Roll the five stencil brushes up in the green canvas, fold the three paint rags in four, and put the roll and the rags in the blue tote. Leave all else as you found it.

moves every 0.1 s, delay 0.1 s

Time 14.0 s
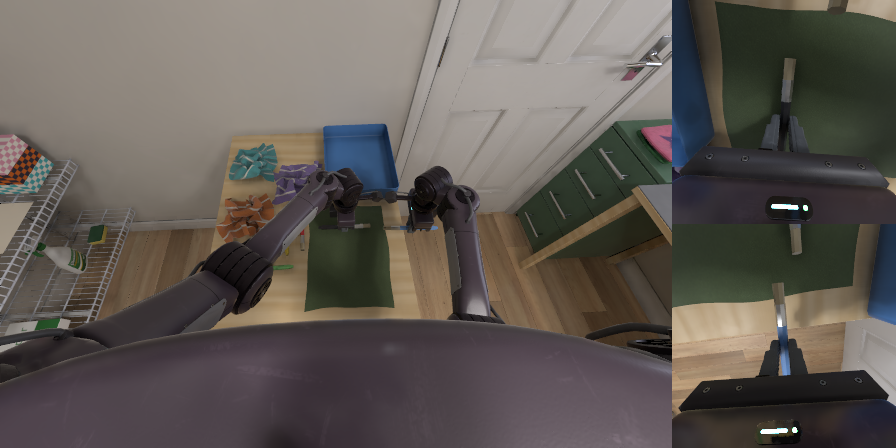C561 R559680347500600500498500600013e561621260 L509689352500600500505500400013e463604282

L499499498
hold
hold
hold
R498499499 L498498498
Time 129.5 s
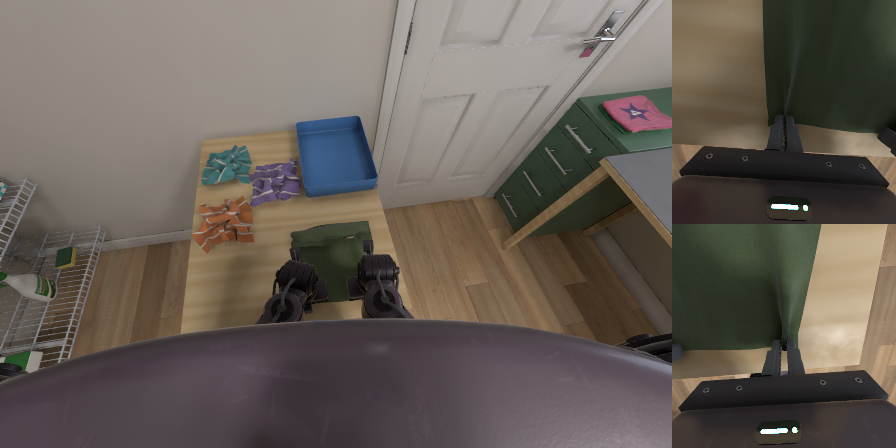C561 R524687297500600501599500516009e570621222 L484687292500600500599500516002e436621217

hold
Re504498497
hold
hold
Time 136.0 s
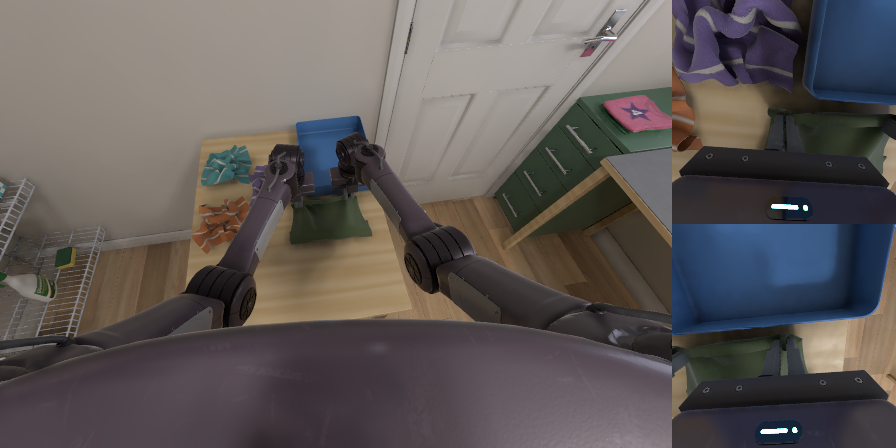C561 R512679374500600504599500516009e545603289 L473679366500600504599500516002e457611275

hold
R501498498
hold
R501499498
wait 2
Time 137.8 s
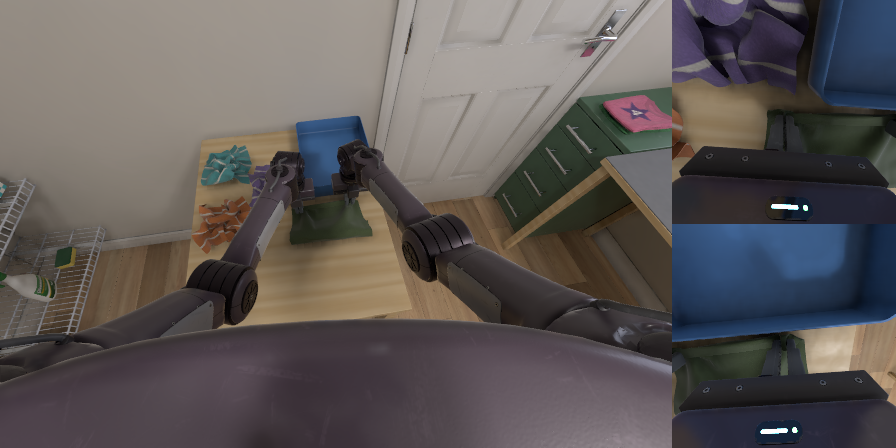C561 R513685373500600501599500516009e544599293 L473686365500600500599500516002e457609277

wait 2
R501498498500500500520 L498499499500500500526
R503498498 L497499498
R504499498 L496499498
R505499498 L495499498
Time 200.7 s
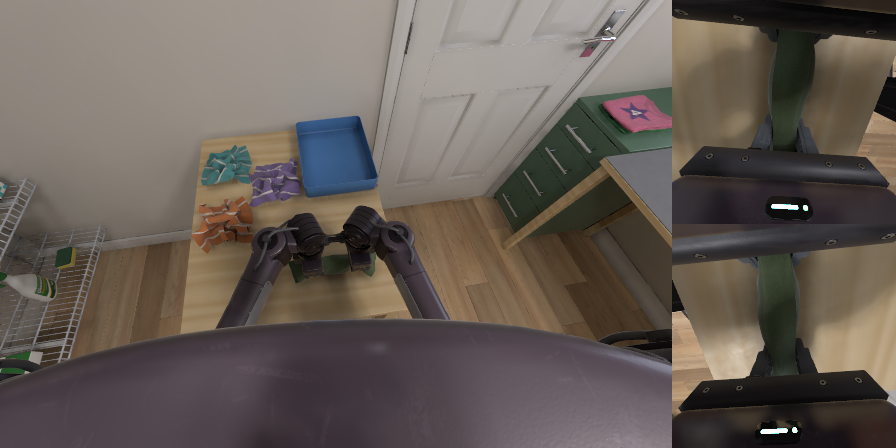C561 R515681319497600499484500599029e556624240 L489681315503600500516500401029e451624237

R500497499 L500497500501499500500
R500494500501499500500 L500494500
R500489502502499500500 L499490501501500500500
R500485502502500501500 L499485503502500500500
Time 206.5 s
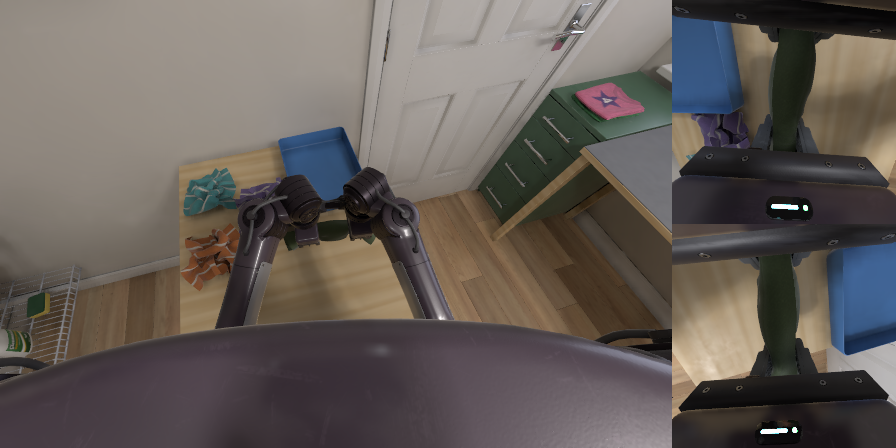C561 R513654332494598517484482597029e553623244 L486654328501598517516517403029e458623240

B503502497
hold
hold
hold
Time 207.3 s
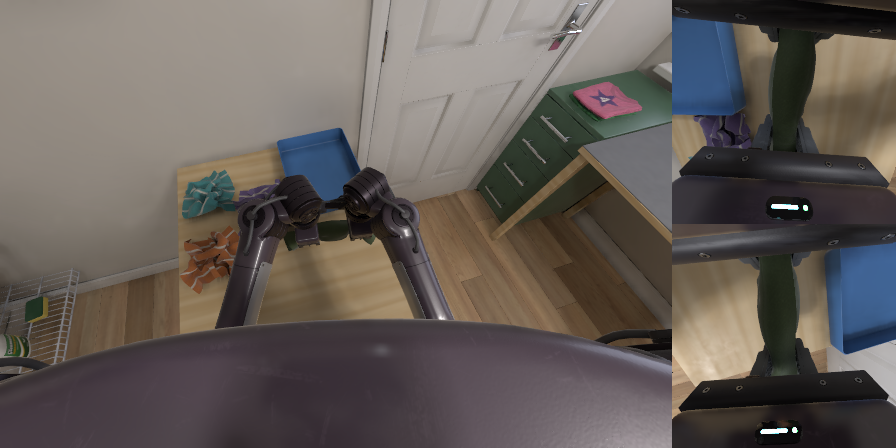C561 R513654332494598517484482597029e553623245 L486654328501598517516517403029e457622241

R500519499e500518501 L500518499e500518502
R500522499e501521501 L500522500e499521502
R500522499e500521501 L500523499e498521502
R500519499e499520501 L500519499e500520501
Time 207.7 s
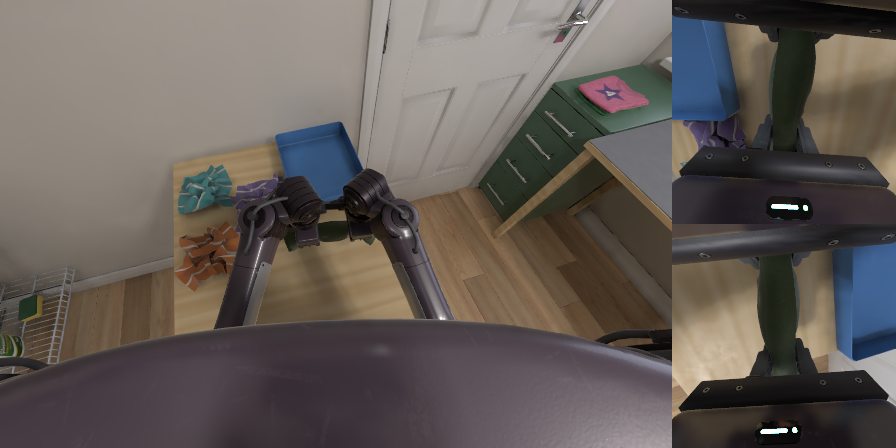C561 R513655332494598517484482597029e553623245 L486655328501599517516517403029e457623240

R500513499e497518502 L500512499e504518501
L500504499
hold
hold
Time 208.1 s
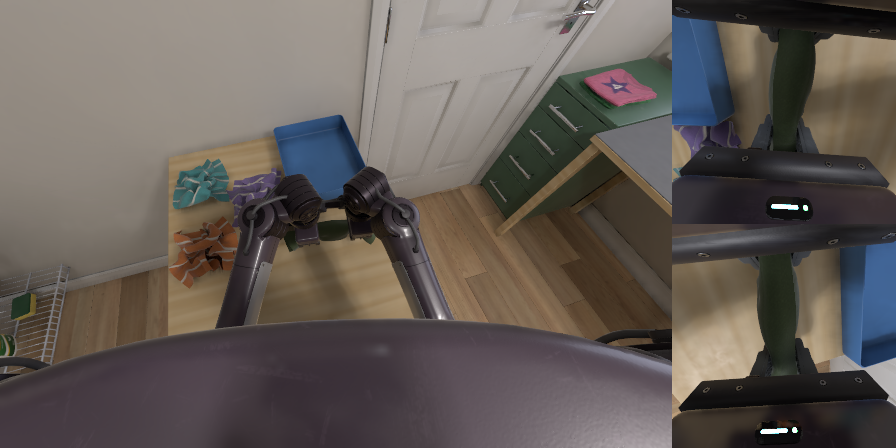C561 R513653332494598517484482597029e553623245 L486654328501598517516517403029e458623240

hold
hold
hold
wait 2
Re505501502
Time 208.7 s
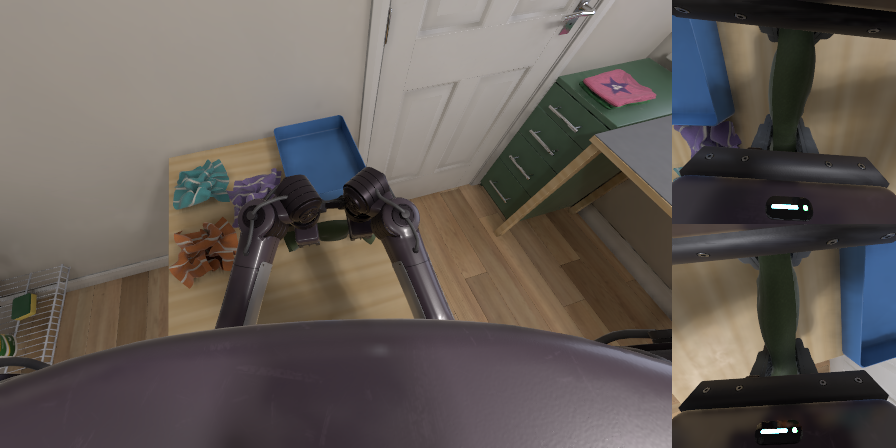C561 R513654332494598517484482597029e553623245 L486654328501598517516517403029e458623240

hold
R500499502 L500499502
R499498505500499500500e501499507 L499498505500499500500
R498498510 L499498509
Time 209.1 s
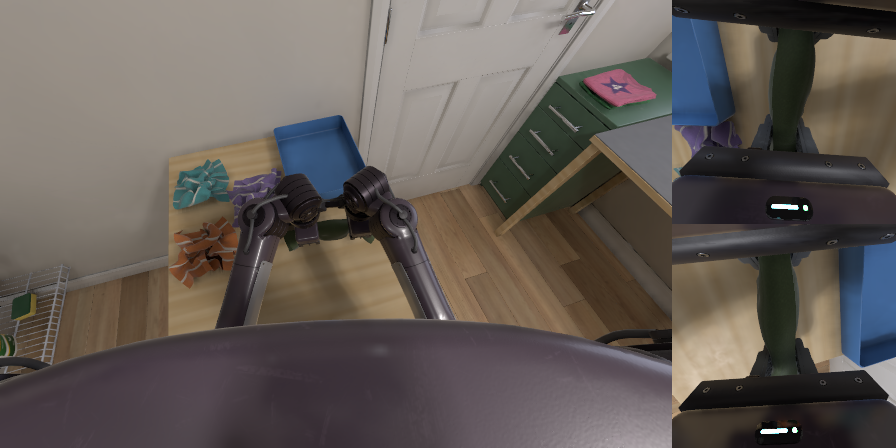C561 R513653334494598517483483597029e554623246 L486654330501599517517517403029e458623242

R498497516501498500500 L499497514501498500500
R498496521501497501500 L499496519501497501500
R498496524500497501500 L498496522501497501500
R497496526500497500500 L498496524501497500500
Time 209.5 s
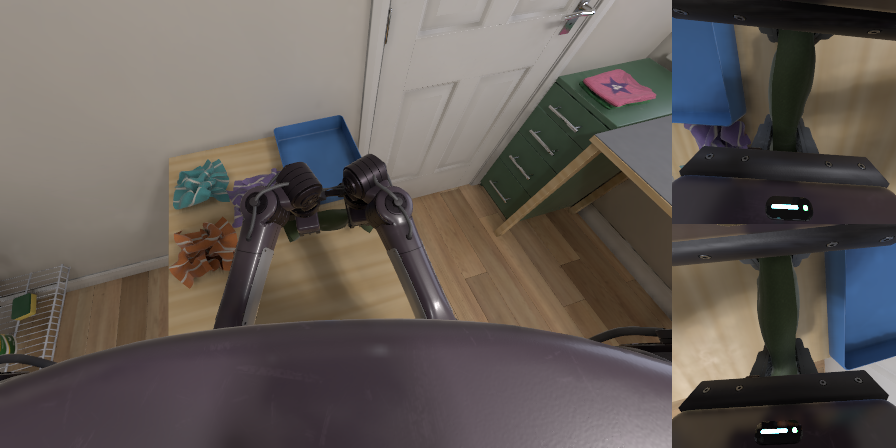C561 R512652342492598517480482596029e551622253 L486653337499598518520518404029e457622249

R497496528501497500500 L497496525501497500500
R497496529501497500500 L498495525501497500500
R497496528501497500500 L498496525501497500500
R498497526 L498497524501498500500
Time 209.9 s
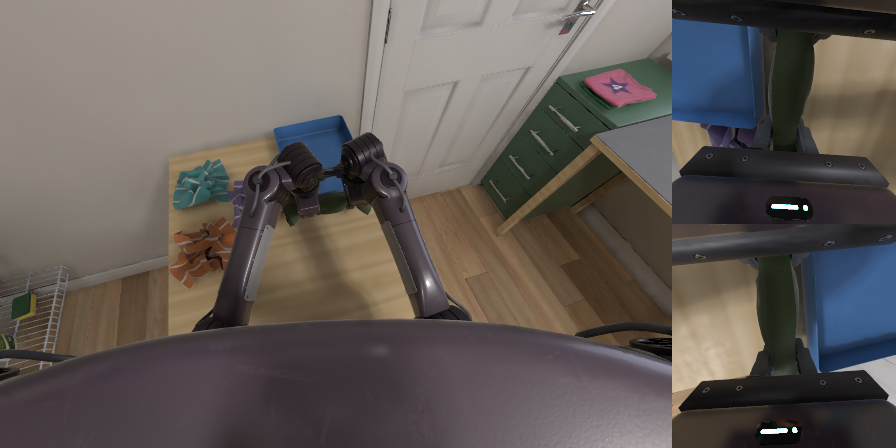C561 R511651355492598517476482595029e547619264 L485651349498598519524518405029e457619259

R498498525500499500500 L498498523501498500500
R498498525500499500500 L499498523501498500500
R498498525501498500500 L499499524
R498499526 L499500526500499499500
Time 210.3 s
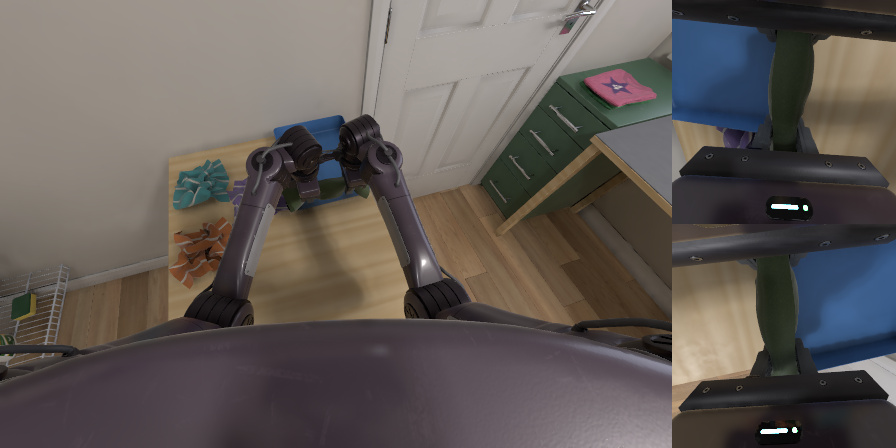C561 R509651368492598517473482594029e545614274 L484651361498598519526519405029e455615268

R498500528500499500500 L498500527
R499500528 L498499527500499500500
R498500526500499500500 L499500526500499500500
R499500523500499500500 L499500523500499499500
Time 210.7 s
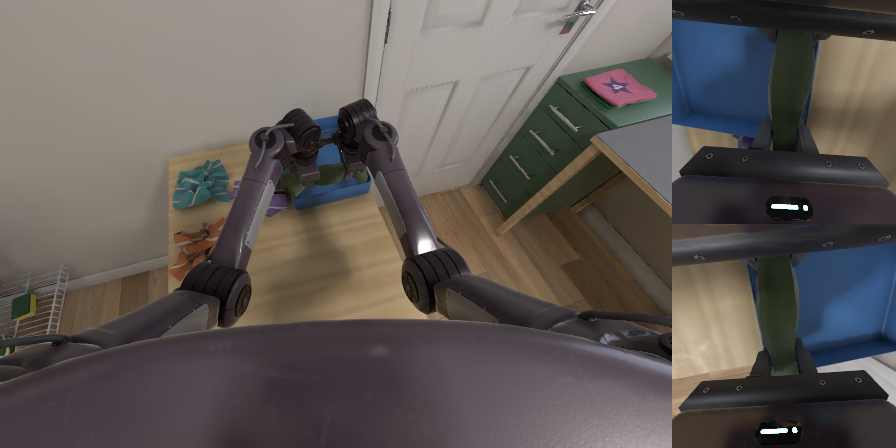C561 R509652380492598516472483594029e544606285 L483652373498598518528518406029e454608279

R499499519 L499499519500499499500
R500499513 L499499513
R500499508 L500499508
R500499503500499500500 L500499503
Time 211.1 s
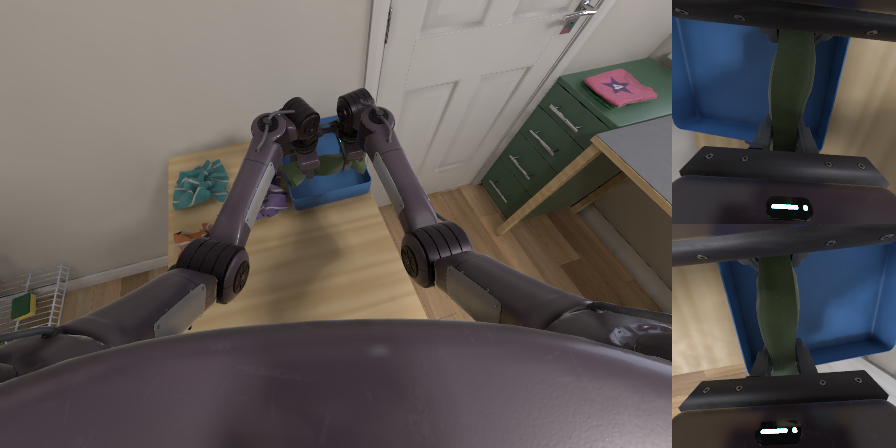C561 R508652386491598516472483594029e543600292 L483652378499598518529517406029e454603285

L499498500
hold
hold
hold
hold
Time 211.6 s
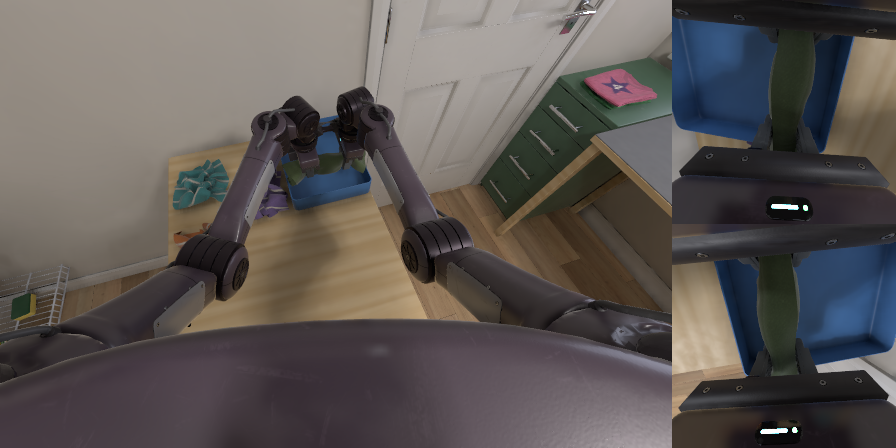C561 R508652386491598515471483594029e543599292 L482652379499598518529518406029e454603285

R501500499 L501500499
R501503499 L501503499
R501506498499500499500 L501506499499500500500
R501508498 L500508499
R501510499499500500500 L500509499499500499500
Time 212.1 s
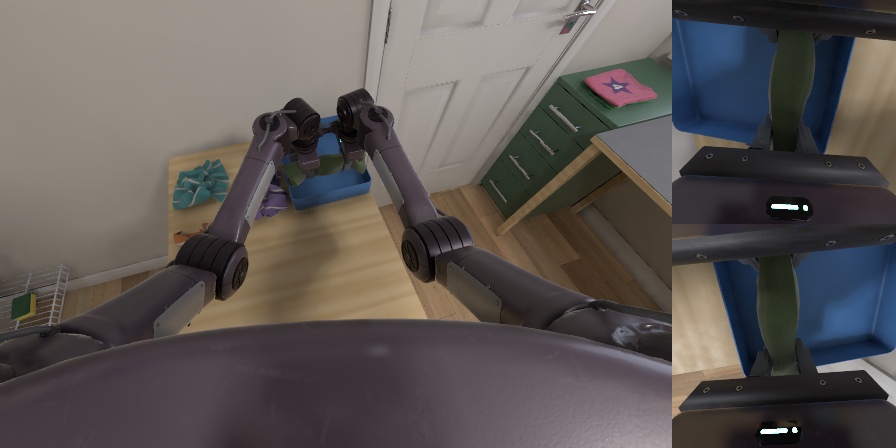C561 R508654386492599514471484594029e543598293 L483654379498599517529517406029e454602286

R501511498499500500500 L500511498
R501511498499500500500 L501511499499500500500
R501511498499500500500 L501511498498500500500
R501510499499500499500 L501510499
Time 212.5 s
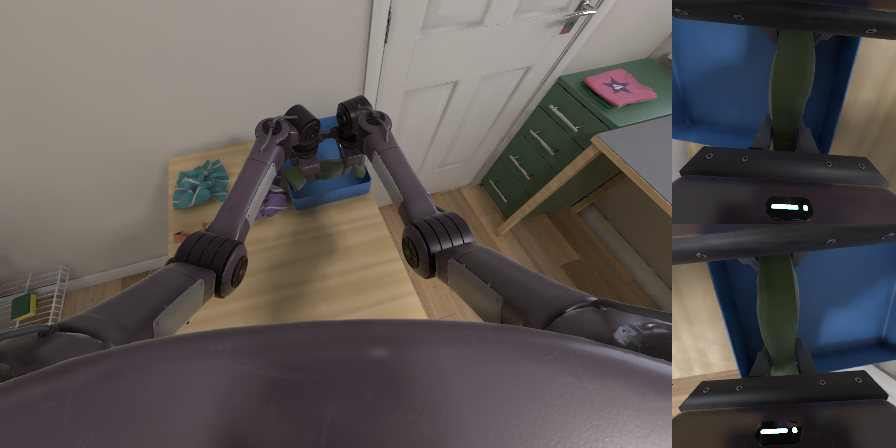C561 R509660386492599513471486595029e543597294 L483660379499599515529515405029e454601287

R501510498499500499500 L500510499
R500510498 L500511499499499499500
R500511498499500500500 L500512498
R500512498 L500511498499500500500
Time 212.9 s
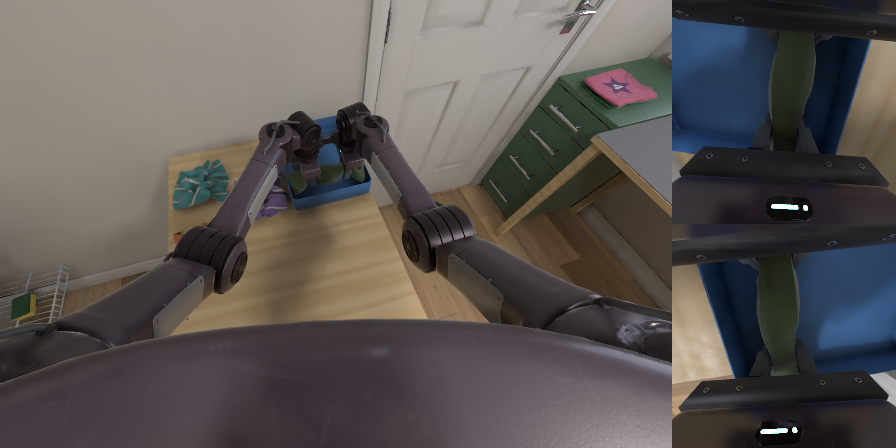C561 R509666387493599511471488595029e543594296 L483666379500599513530512405029e454600288

R500511498499500500500 L500511498
R501509498 L500510499499500499500
R500508497499500500500 L500508498
R500505497 L500505498
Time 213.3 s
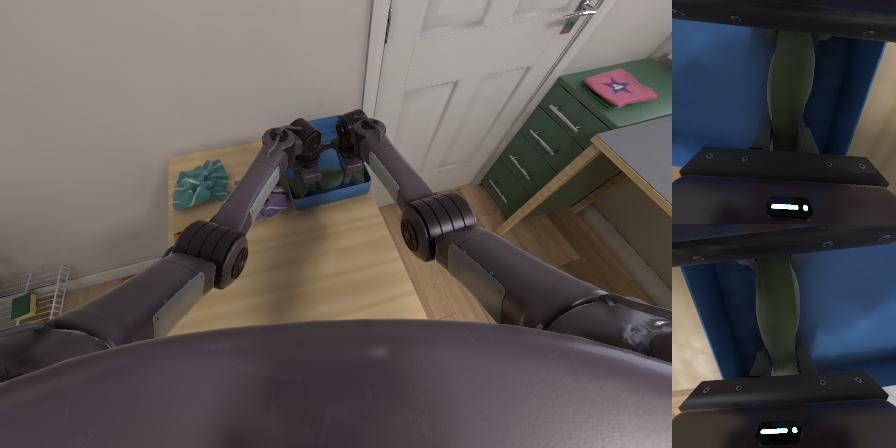C561 R509670387493599509471489595029e541589300 L483670379501599511529511405029e454598290

R501501497 L500503498
R501500496
hold
hold
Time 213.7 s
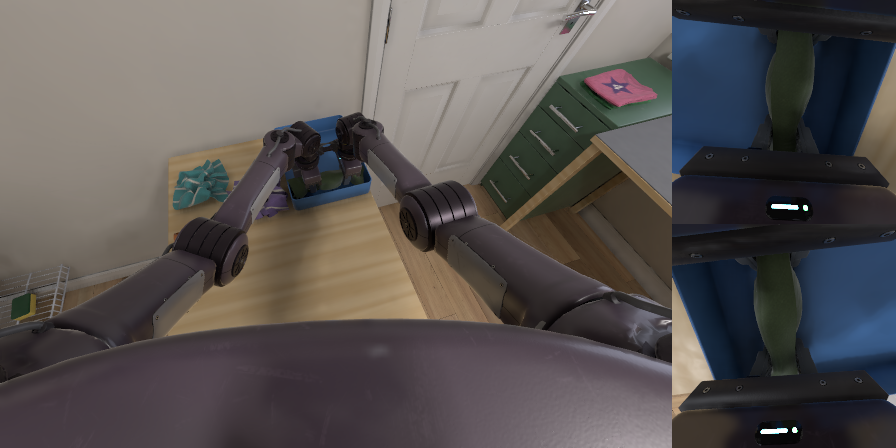C561 R509672387493599509471489595029e541587301 L483672379501599511530511405029e454598290

hold
hold
R501499496500500500540 L500500498500500500540
R501499497500500500540 L500500498500500500540
R501499497500500500540 L500500499500500500540
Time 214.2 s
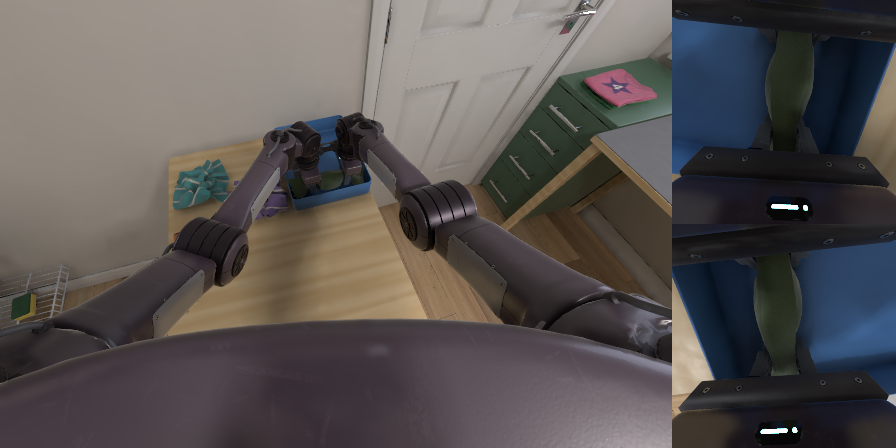C561 R509672387494599509471490595029e541586302 L483672379500599511530511405029e454598290

R501499496500500500540 L500500499500500500540
R501500496500500500532 L499500499500500500540
L499500498500500500540
L500501498500500500528
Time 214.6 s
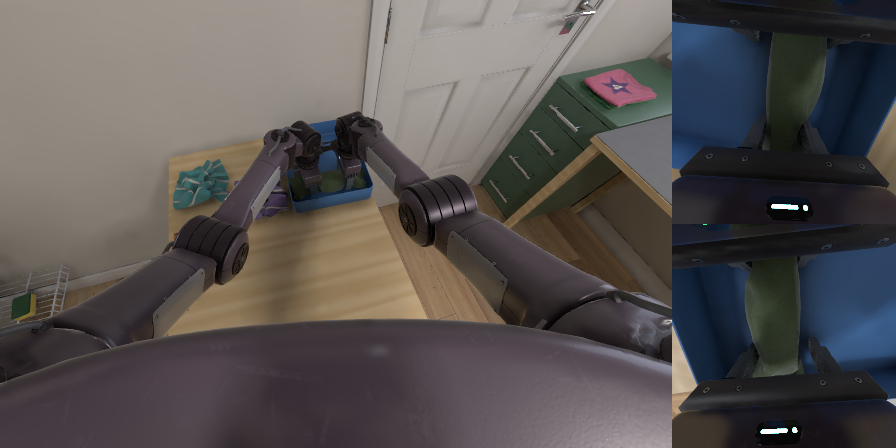C561 R508671388494599509470490595080e540584303 L483671380500599511529511405059e454597291

hold
hold
hold
hold
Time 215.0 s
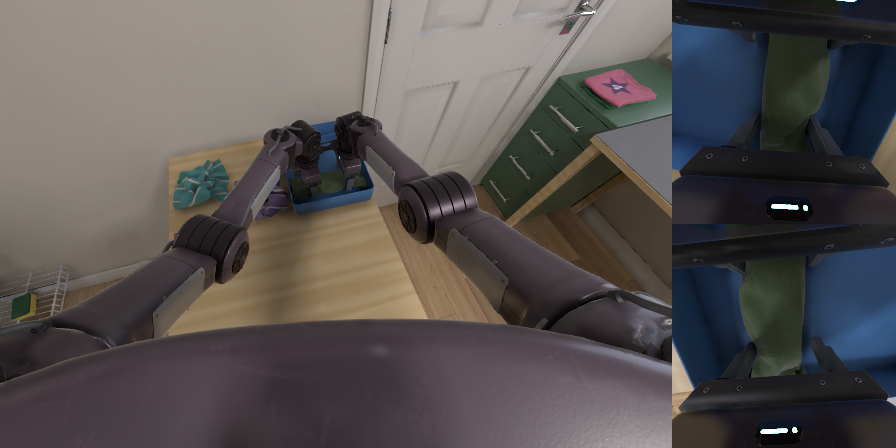C561 R508671388494599508470490595080e540584303 L483671380500599511529510405080e455597291

hold
hold
L499502498
R501501498
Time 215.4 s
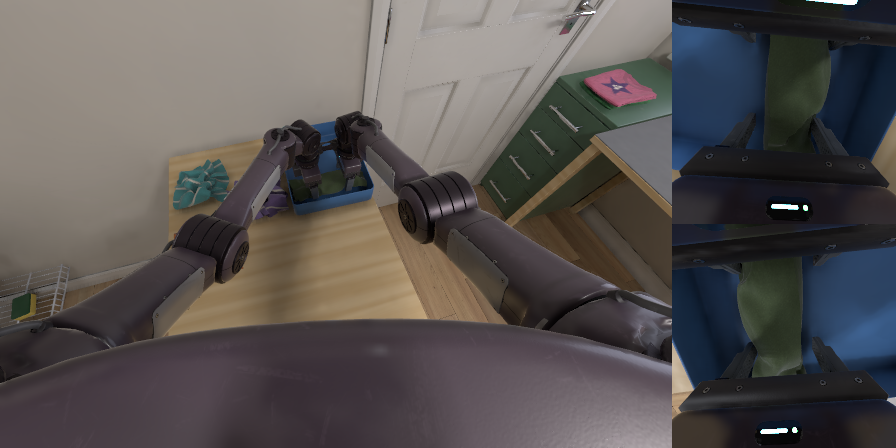C561 R508671388494599508470490595080e540584303 L483671380500599511529510405080e455597291

L499502499
hold
hold
hold
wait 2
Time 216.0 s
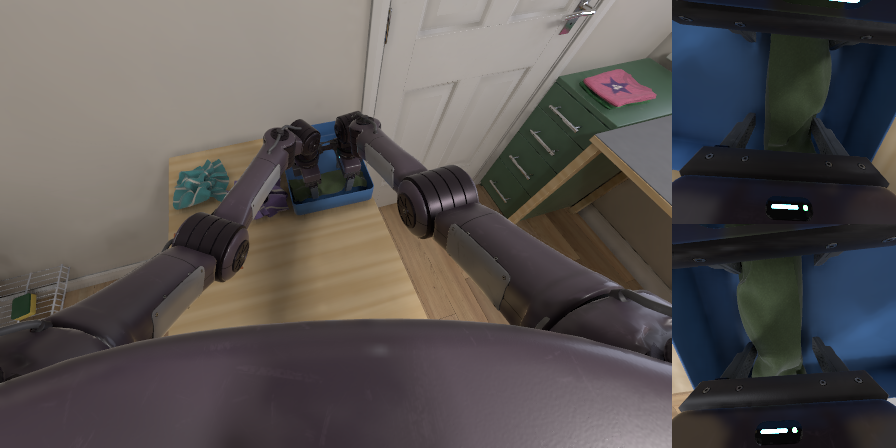C561 R508671388494600508471491595081e539582304 L483671380501599511529510405080e455596292

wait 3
R501499498 L500501499
R501497498 L500499499
R501494498 L499495499
R501490498 L499491498
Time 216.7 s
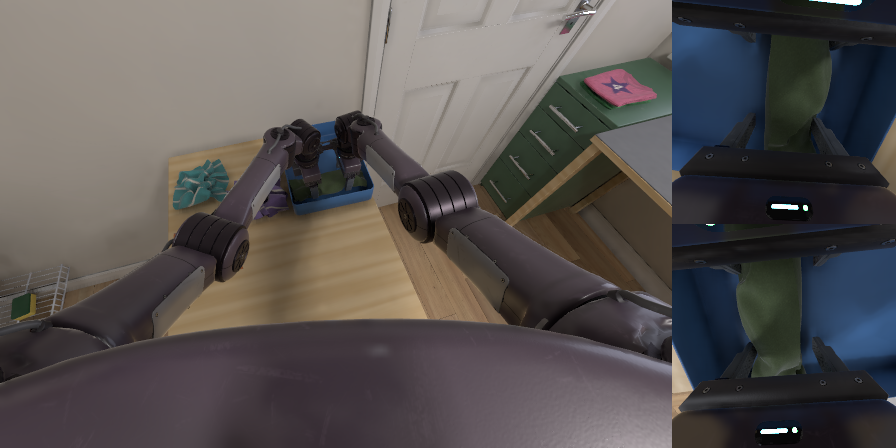C561 R508671387494599508471490595081e540586302 L483671380500599510529510405080e455597291

R501487497 L500488498
R501485496 L500486497
R501484496501500500500 L500485498501500500500
R501483497 L500484498
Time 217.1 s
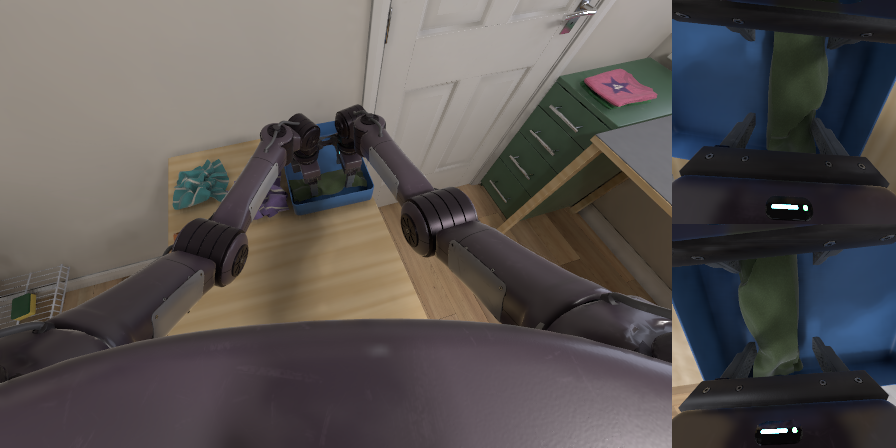C561 R508664387494599510471489595081e542591299 L483664380500599512529511405080e454598289

R501484497501500501500 L500484498501500501500
R501483498 L500483498
R502482497501500500500 L499482497501500500500
R502480497502500500500 L499480497502500500500
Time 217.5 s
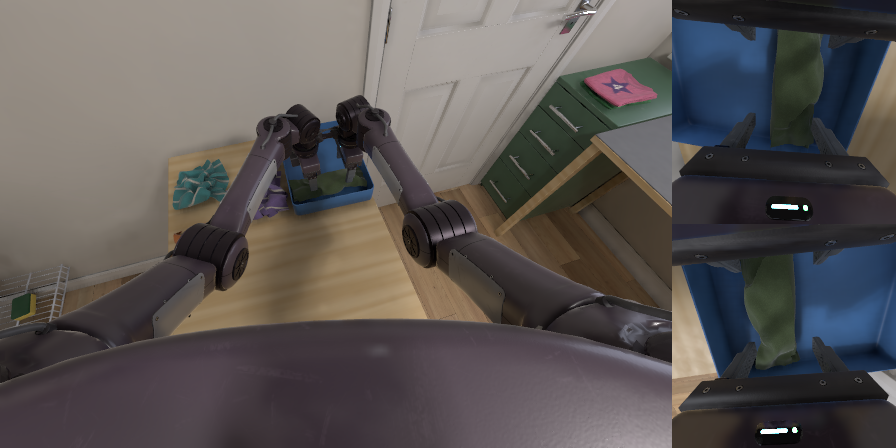C561 R509657387493599511471487595081e543595296 L483657379500599513529513405080e454600288

R504478496502500501500 L498478495502500501500
R506477496503500501500 L497477493503500501500
R508479495503500501500 L496479491503500501500
R509482493503500501500 L494482488503500501500
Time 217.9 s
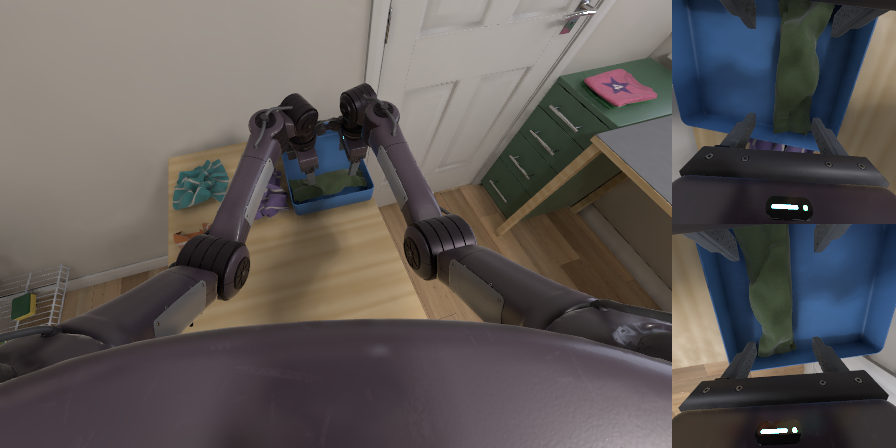C561 R511649386492599515471483594081e544600292 L481649377498599517529517406080e454604284

R512485490503500500500 L491485483503500501500
R516487486503500500500 L487487477503500502500
R519487482503500500500 L485488472502500503500
R520488479504501500500 L484488469502500502500
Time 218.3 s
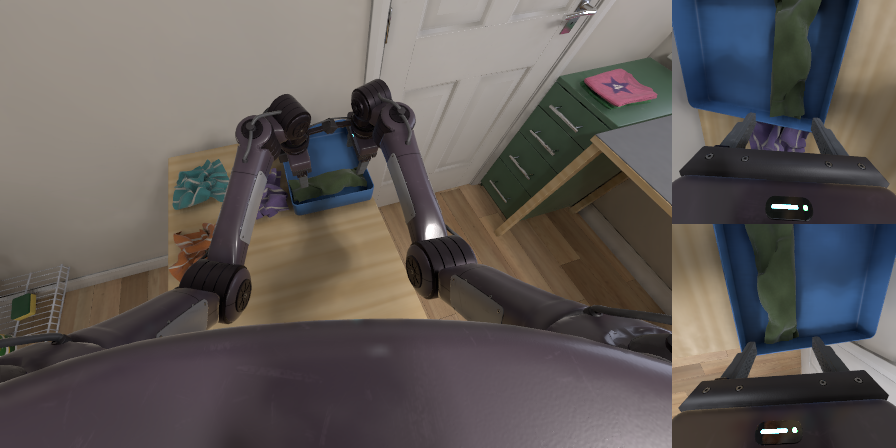C561 R519642379491597521471478593081e546607285 L475642366495597522529522407080e455611275

R520490480503501499500 L484490470502500502500
R518492482502500499500 L485492472502500502500
R513494486502500499500 L489494479501499502500
R508497490 L493497486
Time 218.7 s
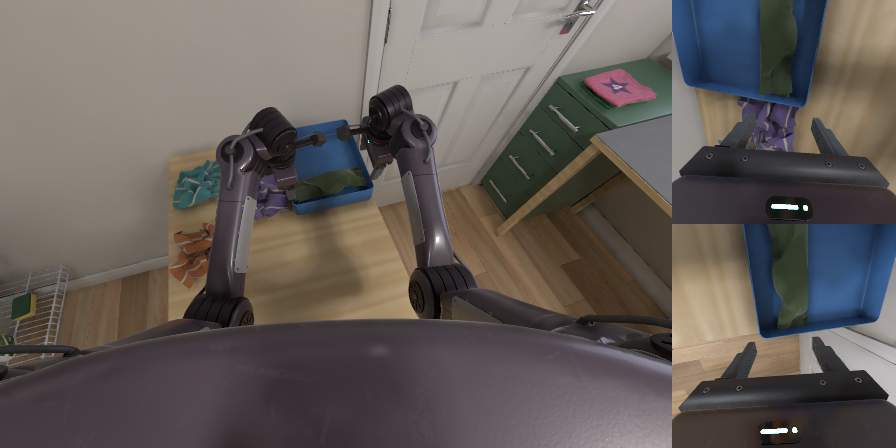C561 R526639373493597525472474592081e548613277 L470639356493597525529526408080e456617264

R504499495 L496499493500500501500
hold
L500499499
hold
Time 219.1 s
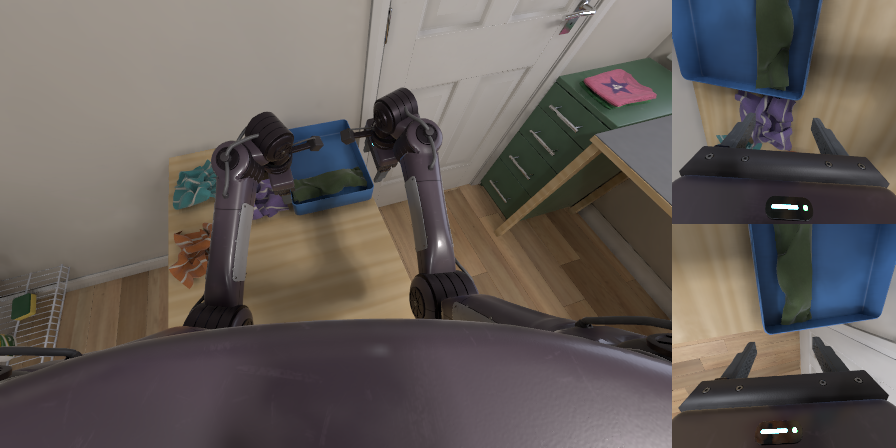C561 R527639372493597524472475593081e548613276 L469639355492597525528526408080e456617263

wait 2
R500499499 B500500504
B500500515
B500501531
B500501546
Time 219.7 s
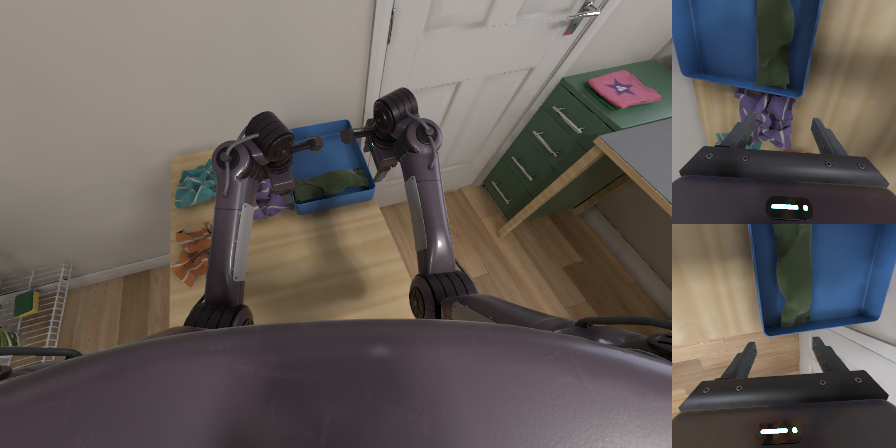C561 R526639372493597524472475593081e546613277 L469639355492597525528526408080e454617262

B500501558
B499501565
B499502567
B499502566
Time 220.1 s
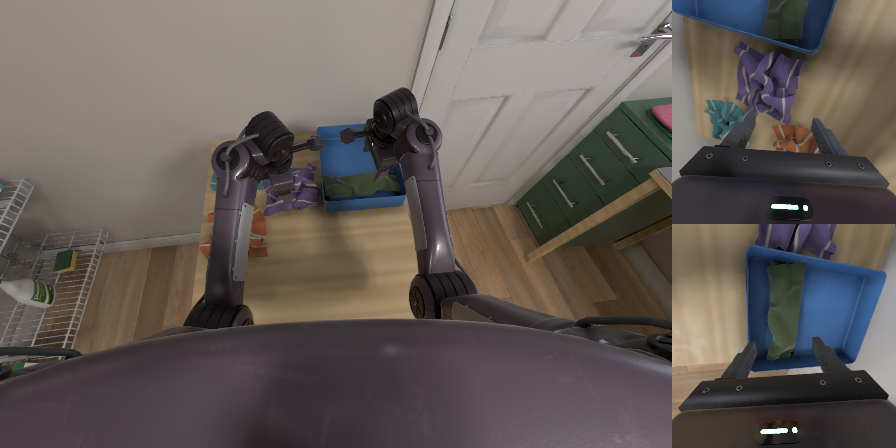C561 R526639372493597524472475593081e548613276 L469639355492597524528526408080e456617263

B500501560
B500500551
B500500537
B500501522
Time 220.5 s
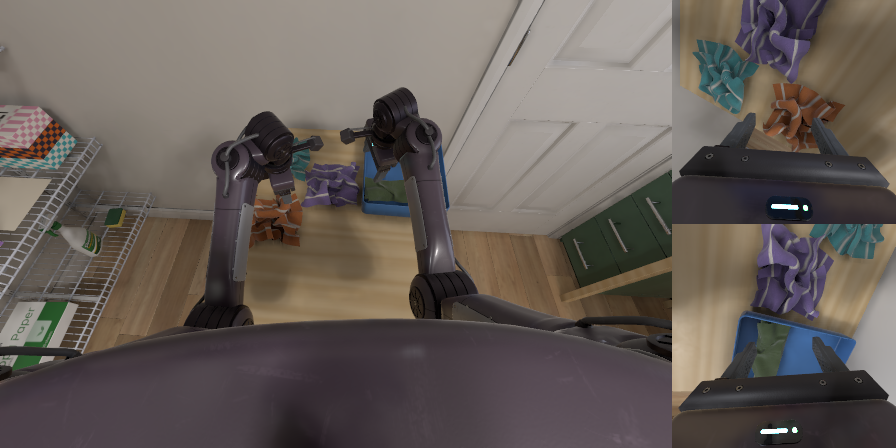C561 R527639372493597524472475593081e548613276 L469639355493597525528526408080e456617262

hold
hold
hold
hold
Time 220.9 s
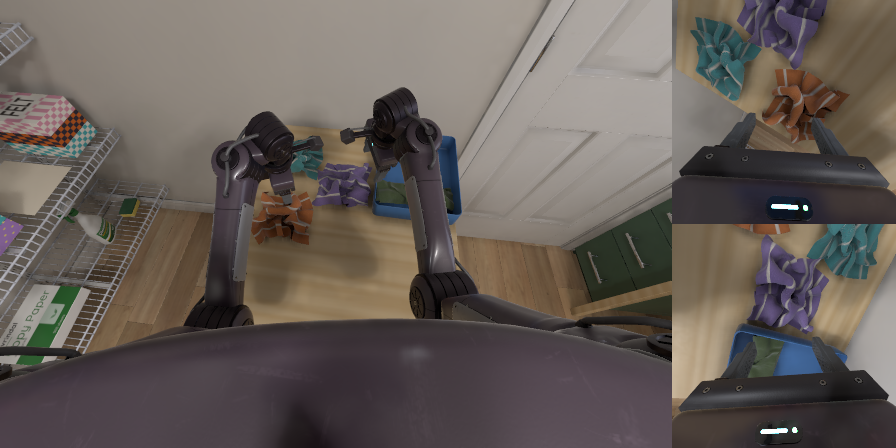C561 R527639372493597524472475593081e548613276 L469639355492597525528526408080e456617263

hold
hold
B500500503
B500500515
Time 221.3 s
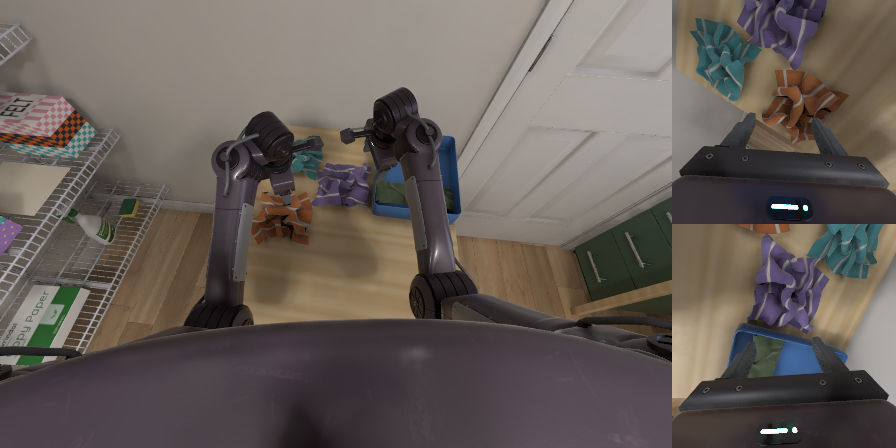C561 R527639372493597524472475593081e548613276 L469639355492597525528526408080e456617263

B500499531
B501498540
B501499536
B500500520
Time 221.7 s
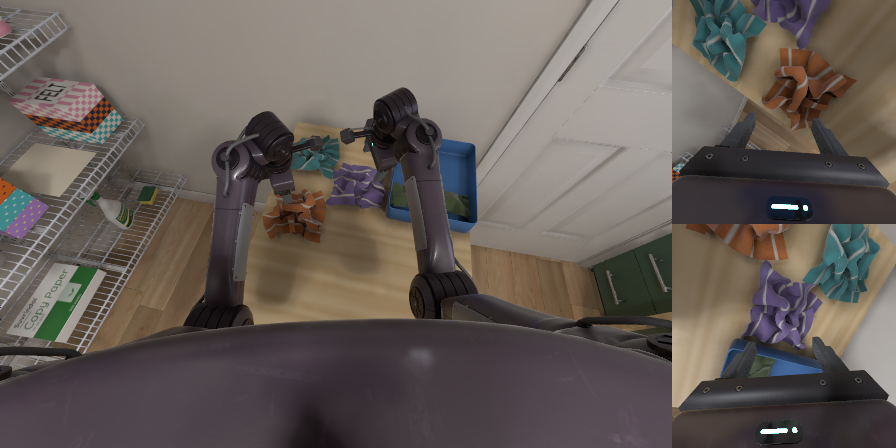C561 R526639372493597524472475592081e548613276 L469639355492597525528526408080e456617263

hold
hold
hold
hold
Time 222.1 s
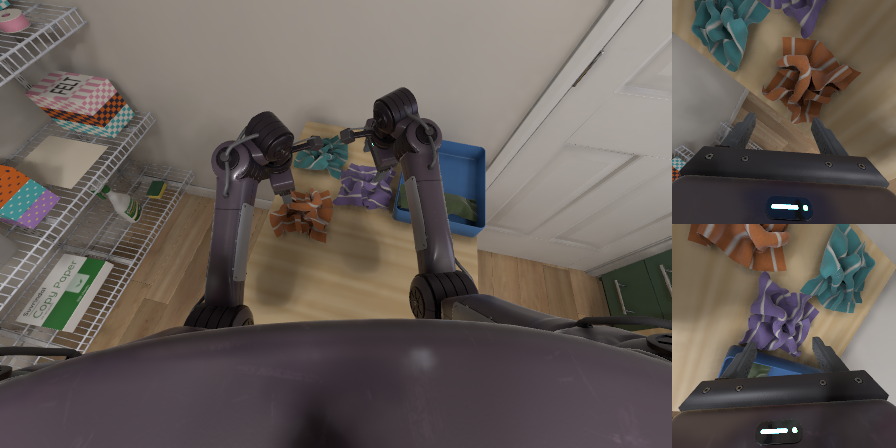C561 R526639372493597524472475593081e548613276 L469639355492597525528526408080e456617263

hold
hold
hold
hold
hold
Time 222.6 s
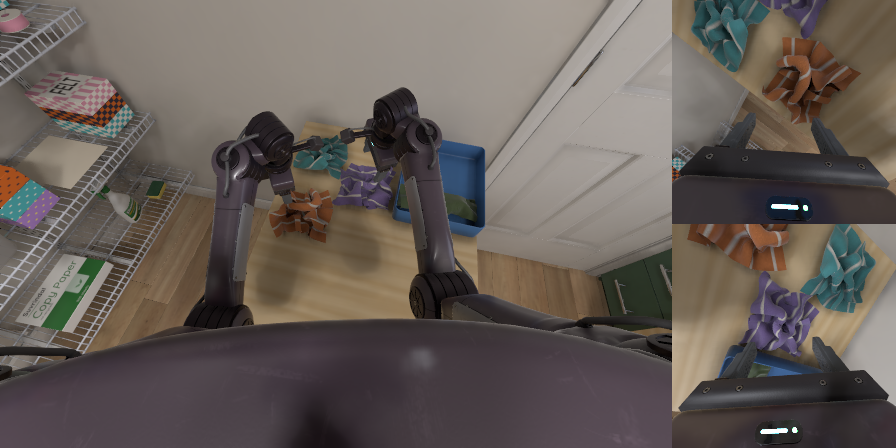C561 R527639372493597524472475593081e548613276 L469639355492597525528526408080e456617263

R500500499 L500500499
Re503494501 Le495494501
Re504490500 Le493490500
Re505487500 Le491487500
Re506486499 Le490486500
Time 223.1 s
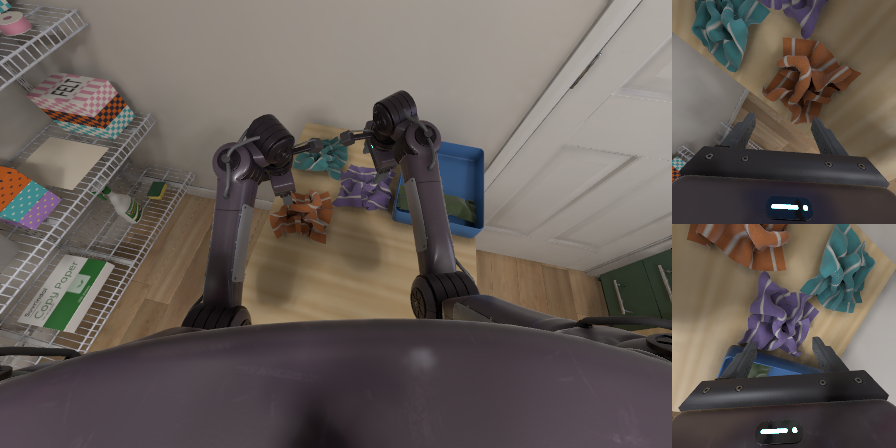C561 R526643372493597524472475593081e549614275 L469643355492597524528526408080e453618262

Re507484499 L500500499e488484500
Re507482499 Le487482500
R500500499e507481500 Le487480500
Re507480500 Le487480501
